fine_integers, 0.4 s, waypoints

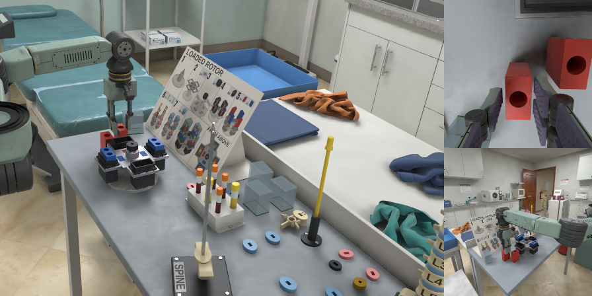R 607 425 84, 0 0 -100, -100 -3 0, 33. Base. Camera 165 -917 788, 45 75 -48, 88 -47 8
60694,42461,8364,-22548,21824,-27,3335,0,0,0

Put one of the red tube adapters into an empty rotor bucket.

60702,42460,8345,-22545,21831,-27,2135,-11,-9,0
